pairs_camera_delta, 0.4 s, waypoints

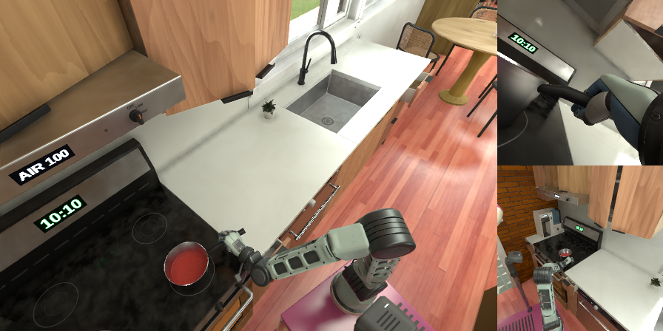R -113 288 1014, -64 3 77, -38 -88 -28, 0, tips 8 34 102, 17 34 101, 3 43 105, -10 39 102, -24 39 91. Camera 1946, -2 -66 -76

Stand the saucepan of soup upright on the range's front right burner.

position x=+4 y=+1 z=-4 rotation rx=+0.0 ry=-0.1 rz=+0.0 grip=+31 thumb thumb_x=+3 thumb_y=-23 thumb_z=+2 index index_x=+1 index_y=+26 index_z=+3 middle middle_x=+0 middle_y=+20 middle_z=+0 ring ring_x=-1 ring_y=+28 ring_z=+0 little little_x=+0 little_y=+27 little_z=+1
